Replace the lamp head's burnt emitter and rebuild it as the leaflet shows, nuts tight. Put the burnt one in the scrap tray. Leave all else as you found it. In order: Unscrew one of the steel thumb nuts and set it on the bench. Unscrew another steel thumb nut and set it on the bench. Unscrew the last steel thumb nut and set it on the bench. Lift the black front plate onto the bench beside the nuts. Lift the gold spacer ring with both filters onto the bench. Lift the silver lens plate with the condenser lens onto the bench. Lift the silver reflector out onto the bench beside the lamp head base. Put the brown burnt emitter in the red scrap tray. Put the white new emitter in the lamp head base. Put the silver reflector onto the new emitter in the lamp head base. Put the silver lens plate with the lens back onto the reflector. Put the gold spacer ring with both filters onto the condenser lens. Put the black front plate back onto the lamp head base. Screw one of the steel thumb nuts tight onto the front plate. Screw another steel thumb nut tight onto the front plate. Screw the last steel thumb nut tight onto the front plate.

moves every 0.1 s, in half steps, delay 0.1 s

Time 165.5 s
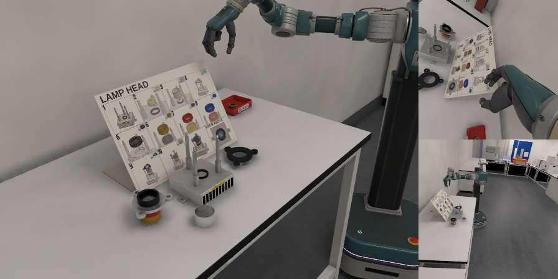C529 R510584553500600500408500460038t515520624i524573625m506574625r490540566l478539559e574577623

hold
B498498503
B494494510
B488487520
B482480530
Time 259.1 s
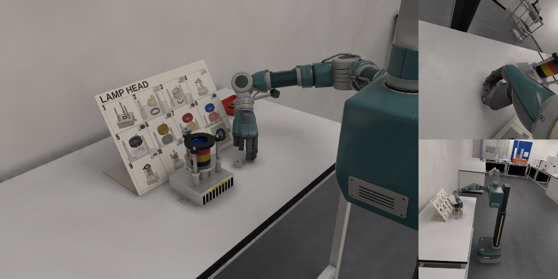C529 R530656511499600500503500400018t514529624i524563625m506561625r490540559l479539554e604594523

R500496498t502514496m500494498
R500476496500496500500t502515496i499491497l500501499
R495450491500492500500r499501499l500501499
R485422476500484500500
R473408461500474500500t502516495i498491497r500501499l500501499e458460499
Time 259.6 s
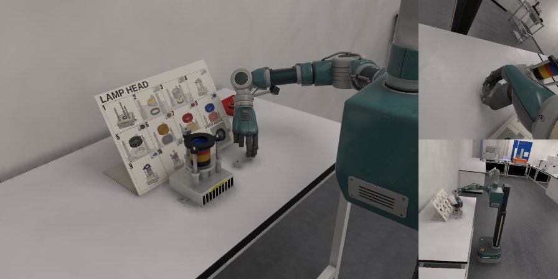C529 R529650510499600500507500400018t514529624i524563625m507560625r490541557l478541552e603592523

R461406444500464500500r500502499l500501499
R456414437502460500500
R452418431500456500500t503517495i498490497m499493497
R452420431500454498500
R451420429500454498500
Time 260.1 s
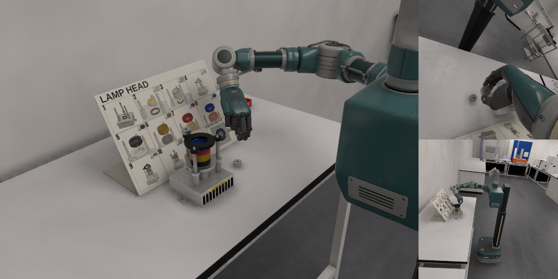C529 R519628496499600500539500408018t514529624i523563626m506560625r490543556l478542551e584582519

R453420429500456500500i499489497
R456422433500462500500e422414455
R458432437500468500500e430412452
R464458448502476502500e447446458
R473494457500484500500e458494469
